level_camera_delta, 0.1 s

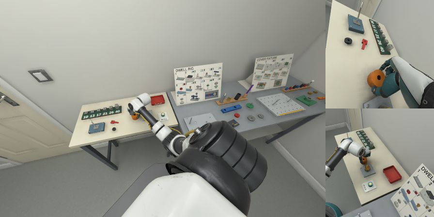R -215 661 508, 0 100 0, -89 0 46, 33, tips 16 14 125, 15 79 126, 6 45 63, -10 43 56, -22 41 51. Base. Head -47 49. Camera 694, 0 76 65, 100 0 0

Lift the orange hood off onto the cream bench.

R500500500500500500509t500491500i500508500m500499502r500499502l500499502 B500500500
